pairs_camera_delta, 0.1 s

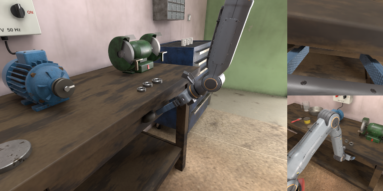R 113 57 821, -61 42 67, 58 -34 74, 128. Camera 409, -5 -92 -39

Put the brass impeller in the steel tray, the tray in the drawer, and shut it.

position x=-7 y=+0 z=+5 rotation rx=+0.1 ry=-0.1 rz=+0.2 grip=+1
